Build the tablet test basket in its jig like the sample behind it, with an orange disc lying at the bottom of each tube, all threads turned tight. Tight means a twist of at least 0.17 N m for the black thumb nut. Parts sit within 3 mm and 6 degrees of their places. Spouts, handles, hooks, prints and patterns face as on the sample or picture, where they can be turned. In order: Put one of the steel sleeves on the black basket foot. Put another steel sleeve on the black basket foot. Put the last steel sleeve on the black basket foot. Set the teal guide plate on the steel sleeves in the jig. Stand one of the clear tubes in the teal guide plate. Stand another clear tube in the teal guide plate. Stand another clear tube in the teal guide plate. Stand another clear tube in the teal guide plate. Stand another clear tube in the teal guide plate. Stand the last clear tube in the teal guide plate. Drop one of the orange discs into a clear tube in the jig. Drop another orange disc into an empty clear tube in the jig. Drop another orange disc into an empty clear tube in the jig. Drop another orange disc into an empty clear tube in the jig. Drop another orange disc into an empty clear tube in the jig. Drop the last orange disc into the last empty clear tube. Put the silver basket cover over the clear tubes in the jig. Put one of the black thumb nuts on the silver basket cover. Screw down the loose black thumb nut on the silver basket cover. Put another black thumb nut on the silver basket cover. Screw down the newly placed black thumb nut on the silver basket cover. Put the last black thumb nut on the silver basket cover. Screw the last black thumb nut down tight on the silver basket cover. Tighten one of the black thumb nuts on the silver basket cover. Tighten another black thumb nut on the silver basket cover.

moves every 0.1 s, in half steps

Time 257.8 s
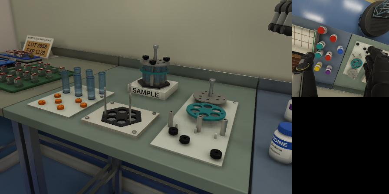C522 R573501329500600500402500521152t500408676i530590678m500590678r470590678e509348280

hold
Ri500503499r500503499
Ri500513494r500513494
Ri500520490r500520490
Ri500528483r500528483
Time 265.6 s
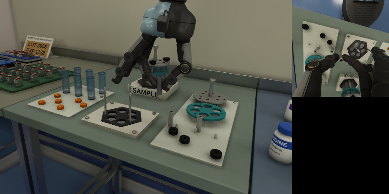C522 R508540373493600502404493528006t500484676i530600675m500514678r470600675e512358347

R449488507499514502500e458474600
R453488509499512502500e450478605
R456490507497514501500e447484606
R458490506497512501500e448488593
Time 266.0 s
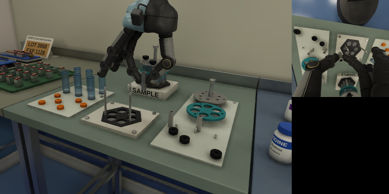C522 R499537375493600503407493537006t500484676i530600675m500514678r470600675e502353368

R456490506497512501500e452490578
R461498505500512500500e455500570
R471504503500510500500e467508553
R485506500e480508533
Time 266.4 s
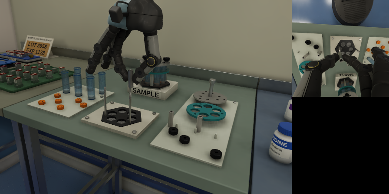C522 R492537376493600503411493544006t500484676i530600675m500514678r470600675e493353384

R496502500e494502510
Re501500498
Re501498498
Re500500500
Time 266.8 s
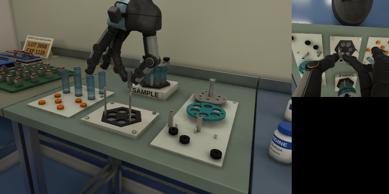C522 R491537376493600503411493544006t500484676i530600675m500514678r470600675e492353385

R500500500501500498500e500500500
R500502500500500500500e503502497
R501508503499500502500e512508486
R503516503498500504500e524514473
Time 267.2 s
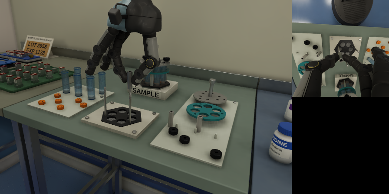C522 R491538376493600503411492544006t500484676i530600675m500514678r470600675e493354384

R504520502
R503520503501500503500
R499524502
R500528500
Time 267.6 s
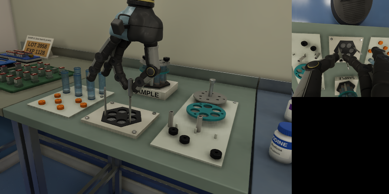C522 R492543377491600503411491544006t500484676i530600675m500514678r470600675e497358380

R500544500
R500560500
R502566501
R500564500
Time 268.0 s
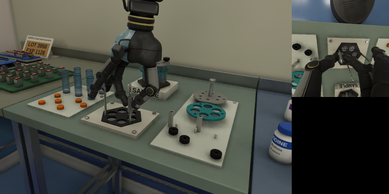C522 R492556377491600503411491544006t500484676i530600675m500514678r470600675e497370385

R500550500
R499534502
R500516500
hold
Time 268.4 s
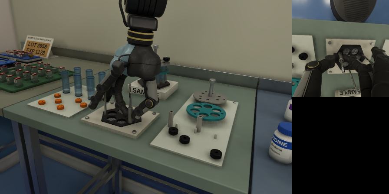C522 R492562377491600503411491544006t500485675i530600675m500514678r470600675e496378387

hold
Rt500508497m500487495
Rt500503499m500495498
Rt500499500m500501500
hold
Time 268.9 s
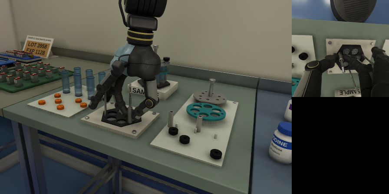C522 R492562377491600503411491544008t500484676i530600675m500516678r470600675e496378388

Rt500499500
Rt500499500m500500499
R500500500t500497500m500502500
Rt500493500i500508495m500506500r500508495
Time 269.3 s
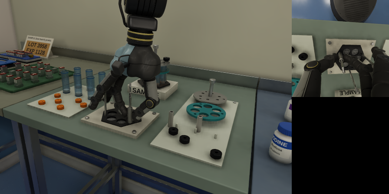C522 R492563377491600503411491544012t500482676i530600675m500517678r470600675e496379388

Ri500514491r500514491
Ri500515490m500503500r500515490
R500496500t500498500i500515489r500515489
R500480500i500512491r500512491
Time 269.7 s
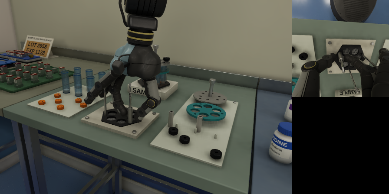C522 R492562377491600503411491544022t500476676i530615665m500522678r470615665e496378387

R500460500i500509493r500509493
R500436500i500505496r500505496
R503420499
R518432499500506500500e516428452
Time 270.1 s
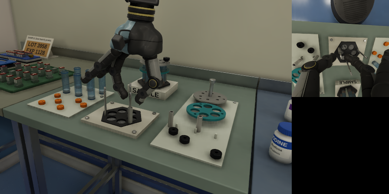C522 R493548377492600503411491545022t500476676i530624657m500522678r470624657e496365384

R531454498500510500500e537450422
R540468497500512500500
R550480495500514500500
R555496493501514498500
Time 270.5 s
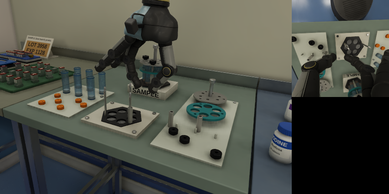C522 R502542376492600503416492553022t500476676i530624657m500522678r470624657e505358365

R559506494501516498500e541516409
R557514498501516498500e533526427
R556528495501516498500e527536440
R550538495501514498500e522544459
